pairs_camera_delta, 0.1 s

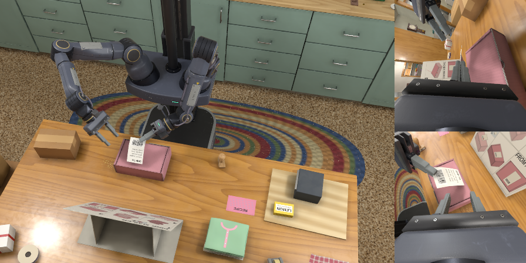R -381 33 1735, 60 72 34, -54 68 -49, 47. L -248 37 1767, -86 52 5, 20 23 95, 0. Base. Camera 1627, -1 -58 -82

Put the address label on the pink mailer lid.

R: position x=+0 y=+0 z=+0 rotation rx=+0.0 ry=-0.1 rz=+0.0 | L: position x=+1 y=+6 z=+10 grip=-1 | base forward=+0 left=+0 turn_left=+0.0
